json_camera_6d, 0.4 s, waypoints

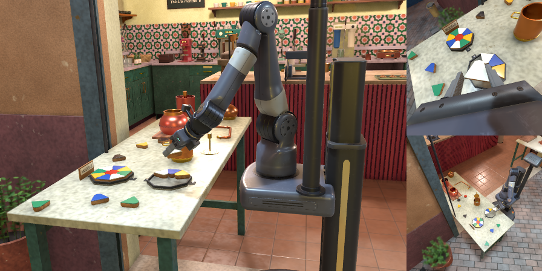R -106 52 1328, -57 52 63, 60 -25 76, 53. Base. Camera 1337, -3 -96 -26
{"arm": {"position": [-0.106, 0.052, 1.328], "rotation": [-0.552, -0.815, 0.175, 0.605, -0.247, 0.757], "gripper": 0.053}, "base": [0.000, 0.000, 0.000]}

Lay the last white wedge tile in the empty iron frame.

{"arm": {"position": [-0.105, 0.110, 1.345], "rotation": [-0.548, -0.818, 0.173, 0.606, -0.245, 0.757], "gripper": 0.049}, "base": [0.000, 0.000, 0.000]}
